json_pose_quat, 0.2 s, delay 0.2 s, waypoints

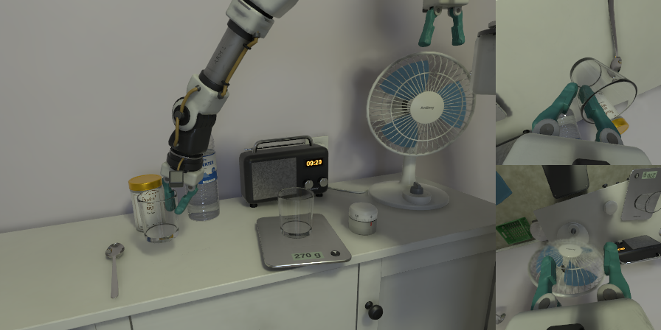R 338 48 415, 0 0 -100, 0 100 0, 72. L 389 627 116, 15 27 -95, 47 83 31, 3. Camera -238 640 360, 93 -25 -26, -28 -96 -5
{"right": {"position": [0.338, 0.048, 0.415], "rotation": [0.001, 0.000, -1.000, 0.002], "gripper": 0.072}, "left": {"position": [0.389, 0.627, 0.116], "rotation": [0.040, 0.253, 0.954, 0.152], "gripper": 0.003}}

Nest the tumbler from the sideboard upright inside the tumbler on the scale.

{"right": {"rotation": [0.000, 0.000, -1.000, 0.001]}, "left": {"position": [0.385, 0.576, 0.176], "rotation": [0.040, 0.257, 0.954, 0.149], "gripper": 0.000}}
